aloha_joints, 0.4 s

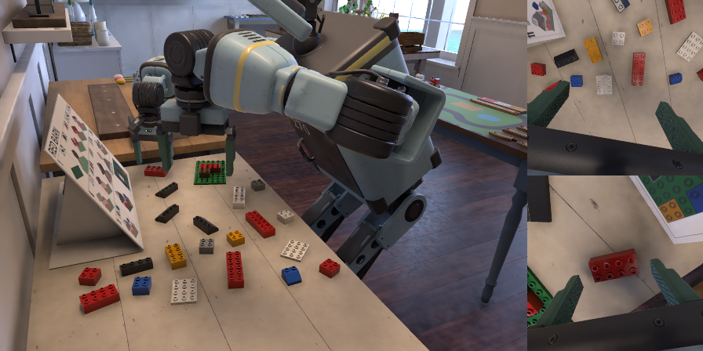R joints 132 54 -109 110 90 -76 -4, 492 -273 45, 0 0 -100, 86 -51 0, 86. L joints 144 45 -92 104 -73 99 -61, 494 218 239, 0 0 -100, -85 52 0, 110. Torso joints 309. Base. Camera 682 893 561, -39 -81 -44, -91 42 3
[2.510, 0.790, -1.598, 1.823, -1.267, 1.721, -1.066, 1.00, 2.298, 0.940, -1.904, 1.928, 1.574, -1.333, -0.063, 0.79, 0.309, 0.000, 0.000, 0.000]

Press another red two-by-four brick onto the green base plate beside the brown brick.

[2.510, 0.790, -1.598, 1.823, -1.267, 1.721, -1.066, 1.00, 2.242, 0.928, -1.916, 1.913, 1.525, -1.288, -0.054, 0.79, 0.309, 0.000, 0.000, 0.000]
